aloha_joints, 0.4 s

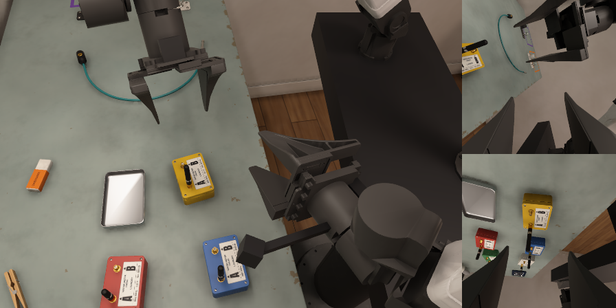R joints 22 39 64 75 54 -86, 448 -74 131, -19 55 -81, -95 -32 1, 75. L joints 39 6 168 -75 64 -106, 332 34 162, 42 -90 -13, -14 -21 97, 63. Camera 381 296 559, -2 -56 -83, -100 2 1
[0.678, 0.097, 2.928, -1.308, 1.117, -1.853, 0.85, 0.384, 0.684, 1.112, 1.310, 0.945, -1.495, 1.00]

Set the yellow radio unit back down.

done
